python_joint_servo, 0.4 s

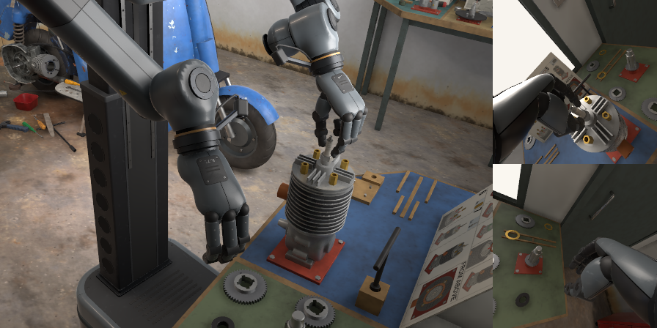R joints 81 83 -122 115 26 -42 110, 556 -338 263, -1 0 -100, 94 -34 -1, 28, tips 17 24 124, 26 69 125, 6 69 125, -15 69 121. L joints 32 27 -57 110 10 -82 63, 526 -7 278, -1 -1 -100, -99 12 1, 10, tips 17 -28 123, 25 -65 125, 6 -44 75, -13 -40 67. Torso joints 857. Base. Camera 910 -750 755, -52 66 -55, 75 66 9
right.servo_j([1.422, 1.449, -2.125, 1.999, 0.458, -0.733, 1.914])
right.gripper.move(0.028)
right.move_thumb(0.017, 0.024, 0.124)
right.move_index(0.026, 0.069, 0.125)
right.move_middle(0.006, 0.069, 0.125)
right.move_ring(-0.015, 0.069, 0.121)
left.servo_j([0.561, 0.474, -0.997, 1.916, 0.177, -1.438, 1.103])
left.gripper.move(0.010)
left.move_thumb(0.017, -0.028, 0.123)
left.move_index(0.025, -0.065, 0.125)
left.move_middle(0.006, -0.044, 0.075)
left.move_ring(-0.013, -0.040, 0.067)
torso.move(0.857)
base.move(0.000, 0.000, 0.000)

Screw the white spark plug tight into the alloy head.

right.servo_j([1.426, 1.450, -2.124, 2.005, 0.461, -0.739, 1.913])
right.move_index(0.025, 0.069, 0.124)
left.servo_j([0.572, 0.253, -0.997, 1.758, -0.031, -1.807, 1.527])
left.gripper.move(0.002)
left.move_thumb(0.017, -0.032, 0.124)
left.move_index(0.025, -0.059, 0.125)
left.move_middle(0.006, -0.044, 0.076)
torso.move(0.856)
